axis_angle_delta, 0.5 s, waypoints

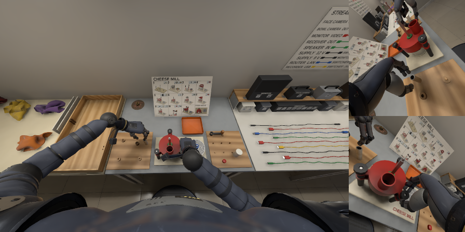R 351 -47 989, 0 1 -100, 100 1 0, 28, tips 17 26 124, 24 69 125, 6 69 125, -9 42 56, -22 41 51. L 441 202 963, 0 0 -100, -18 98 0, 29, tips 15 -24 124, 24 -69 125, 7 -69 125, -10 -40 66, -21 -39 60. Base. Head 0 54. Camera 122 2 1626, 58 0 -81, 0 -100 0

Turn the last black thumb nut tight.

right position: 0.1 -0.1 0.0; rotation: 0.00 0.00 1.00 55.8; gripper: 2.9; thumb: 0.0 0.0 0.0; index: 0.0 0.0 0.0; middle: 0.0 0.0 0.0; ring: -0.1 0.0 0.1; little: 0.0 -0.1 0.2
left position: 0.0 -0.1 0.0; rotation: 0.90 0.43 0.01 0.1; gripper: 3.0; thumb: 0.0 0.0 0.0; index: 0.0 0.0 0.0; middle: 0.0 0.0 0.0; ring: 0.0 0.0 0.1; little: 0.1 0.0 0.0
base: 0.0 0.0 0.0
